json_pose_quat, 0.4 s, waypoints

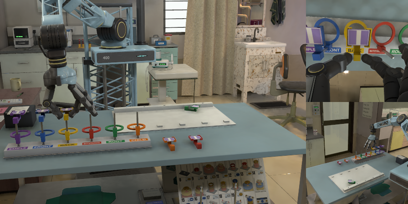R 841 -310 150, -5 6 -100, 11 99 6, 19, tips 0 -22 175, 30 98 174, 0 20 177, -30 104 173. Base. Camera 2092 -330 524, -93 26 -27, 27 96 -1
{"arm": {"position": [0.841, -0.310, 0.150], "rotation": [0.026, -0.055, -0.998, -0.031], "gripper": 0.019, "thumb": [0.000, -0.022, 0.175], "index": [0.030, 0.098, 0.174], "middle": [0.000, 0.020, 0.177], "ring": [-0.030, 0.104, 0.173]}, "base": [0.000, 0.000, 0.000]}

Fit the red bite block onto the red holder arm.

{"arm": {"position": [0.852, -0.270, 0.184], "gripper": 0.028, "thumb": [0.000, -0.027, 0.176], "index": [0.030, 0.122, 0.159], "middle": [0.000, 0.025, 0.177], "ring": [-0.030, 0.124, 0.158]}}
